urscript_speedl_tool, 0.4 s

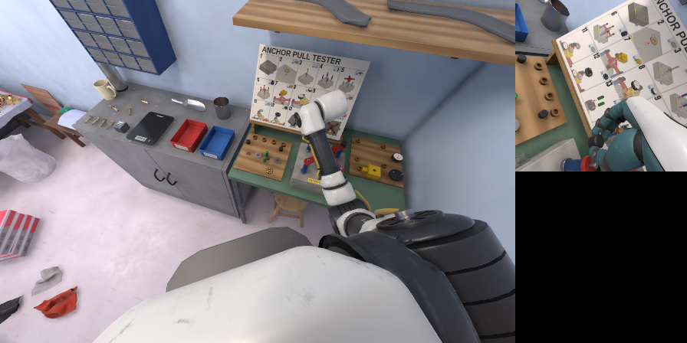R 194 526 517, 18 98 5, -24 -1 97, 13, tips 15 33 124, 24 61 126, 6 61 125, -10 42 59, -22 40 53. Base. Camera 1537, 0 85 52, 100 0 0

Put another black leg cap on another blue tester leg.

speedl(in_tool([-0.043, -0.037, 0.016, 0.02, 0.02, 0.07]), a=5)
rq_move(254)
set_thumb([0.000, 0.000, 0.000])
set_index([0.000, 0.000, 0.000])
set_middle([0.000, 0.000, 0.000])
set_ring([0.000, 0.000, 0.000])
set_little([0.000, 0.000, 0.000])
set_base([0.000, 0.000, 0.000])
